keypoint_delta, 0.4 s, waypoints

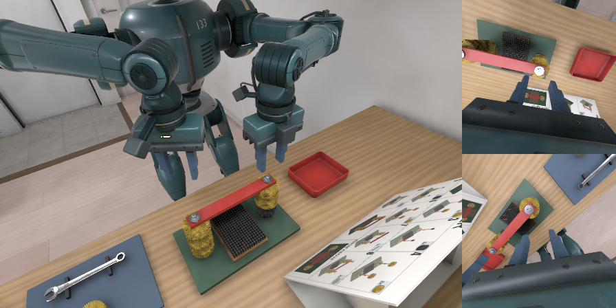R -116 327 321, 0 100 0, -100 0 3, 40. L 66 354 371, 0 100 1, 85 0 52, 40. Base. Camera 571, -4 66 75, 100 6 0

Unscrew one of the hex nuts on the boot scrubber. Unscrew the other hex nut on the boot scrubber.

R504510475481500463523500537 L501500500496500497503500502 B500500500
